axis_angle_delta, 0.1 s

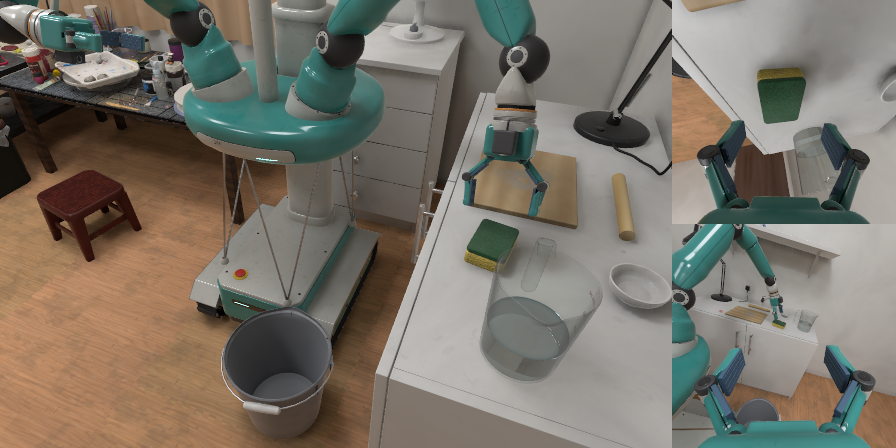R 444 -43 1007, -10 99 -7, 95 11 29, 96. L 386 607 803, 43 9 -90, 17 97 18, 92. Camera 1038 576 1254, -72 -29 -63, -37 93 0

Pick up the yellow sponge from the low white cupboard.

right position: 0.0 0.0 0.0
left position: 0.5 0.1 -2.9; rotation: 0.83 -0.47 0.29 0.1
